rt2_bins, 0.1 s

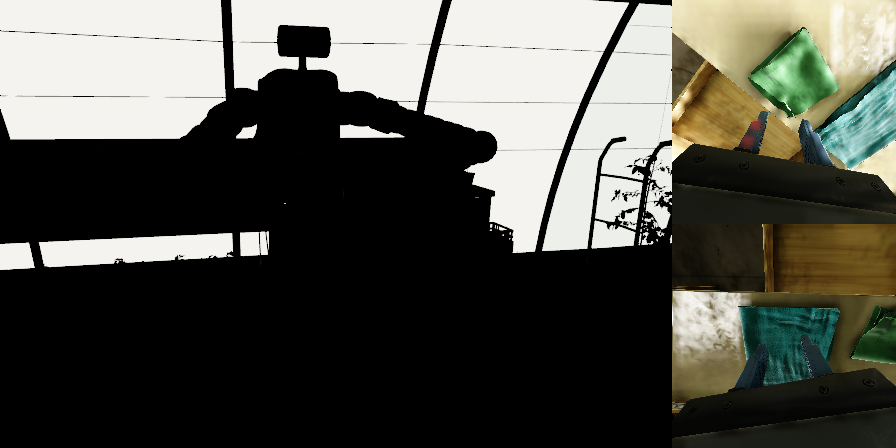R 746 -116 928, 1 -7 -100, -24 97 -7, 47. L 725 120 910, 7 -12 -99, 53 -84 14, 44. Base. Camera 2051 -315 1282, -95 22 -23, 22 97 1

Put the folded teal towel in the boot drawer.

0 128 130 127 127 128 126 147 142 127 128 128 129 120 153 128 128 128
